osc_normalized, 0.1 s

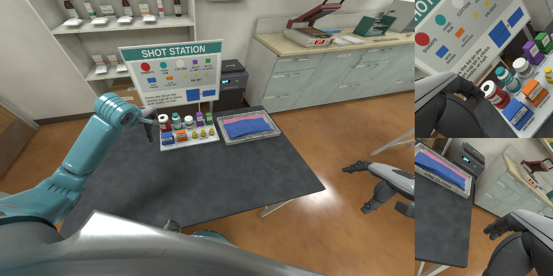R 357 -377 203, 0 0 -100, 100 -1 0, 96, tips 15 -13 123, 22 106 124, 4 106 126. L 455 321 189, 4 1 -100, -96 -29 -5, 95, tips 15 8 124, 21 -102 125, 4 -102 126. Base. Camera 125 17 609, 61 14 -78, 22 -98 0

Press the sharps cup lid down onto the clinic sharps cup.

[0.000, 0.000, 0.000, 0.000, 0.000, 0.000, -1.00, 0.000, 0.000, 0.000, 0.000, 0.000, 0.000, 0.000, 0.000, 0.000, -0.081, -0.027, 0.016, 0.002, -0.004, -0.039, -0.99, -0.003, 0.007, -0.004, 0.000, 0.000, 0.000, 0.000, 0.000, 0.000, 0.000, 0.000, 0.000]
